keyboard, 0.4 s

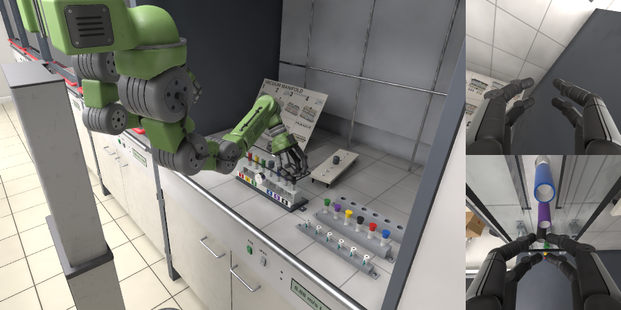R 219 563 943, 40 78 -48, 77 -1 64, 13, tips 19 -18 147, 18 12 145, -18 11 144, -18 -10 144. L -194 428 1403, 18 91 39, -92 1 40, 29, tips 18 22 147, 18 -23 146, -18 -22 146, -18 22 146. Base. Camera 695, 0 46 89, 100 1 0

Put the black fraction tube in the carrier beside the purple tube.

R> r20 z11 index 0 3 0
